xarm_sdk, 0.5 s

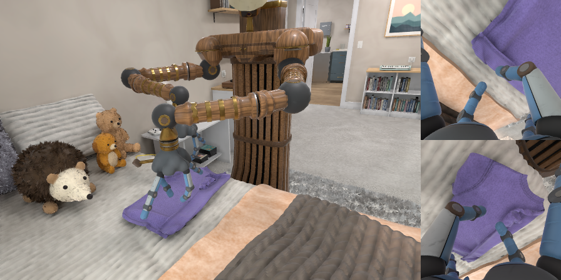R 548 -66 128, 0 0 -100, -6 100 0, 34, tips 0 -27 179, 145 0 159, 0 27 179, -146 0 157. L 807 114 130, 0 0 -100, 5 -100 0, 34, tips 0 27 178, 146 0 158, 0 -27 179, -146 0 158. Base. Camera 1304 660 618, -74 -56 -37, -59 81 -7
right.set_servo_cartesian([547.6, -66.3, 128.3, 179.8, 0.0, -176.5])
right.set_gripper_position(150)
right.move_thumb(0.0, -26.9, 178.6)
right.move_index(144.9, -0.1, 158.6)
right.move_middle(0.3, 27.1, 179.0)
right.move_ring(-146.1, 0.0, 157.4)
left.set_servo_cartesian([806.9, 114.3, 129.6, -179.9, 0.0, 3.1])
left.set_gripper_position(147)
left.move_thumb(0.0, 26.6, 178.5)
left.move_index(145.9, 0.0, 157.5)
left.move_middle(-0.1, -26.8, 179.1)
left.move_ring(-146.1, 0.0, 157.5)
base.move(0.0, 0.0, 0.0)

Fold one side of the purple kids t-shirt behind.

right.set_servo_cartesian([547.9, -64.6, 128.7, 180.0, 0.1, -176.5])
right.move_thumb(0.0, -26.7, 178.6)
right.move_index(146.4, -0.1, 157.2)
right.move_middle(0.3, 27.4, 178.3)
right.move_ring(-146.6, 0.0, 156.7)
left.set_servo_cartesian([806.3, 115.5, 129.3, -179.9, 0.3, 3.2])
left.move_thumb(0.0, 26.7, 178.5)
left.move_index(145.8, 0.0, 157.6)
left.move_middle(-0.1, -26.7, 179.2)
left.move_ring(-146.5, 0.0, 157.4)
base.move(0.0, 0.1, -3.3)
